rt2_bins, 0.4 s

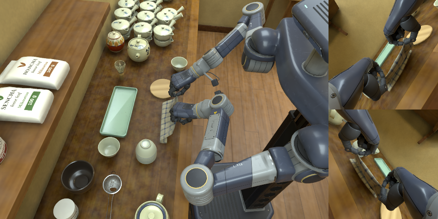R 378 -251 97, 27 1 -96, 91 32 26, 0, tips 17 38 106, 19 51 108, 7 45 63, -10 43 56, -22 42 51. L 386 -111 102, 27 2 -96, -81 54 -22, 0, tips 17 -38 106, 19 -52 107, 7 -45 63, -10 -43 56, -22 -42 51. Base. Camera 509 486 952, -7 -61 -79, -100 8 3

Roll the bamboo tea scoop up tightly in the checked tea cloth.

0 98 132 99 128 123 128 255 128 128 128 128 128 128 128 128 128 128 128 128 128 128 128 97 132 97 128 122 128 255 128 128 128 128 128 128 128 128 128 128 128 128 128 128 128 128 128 128
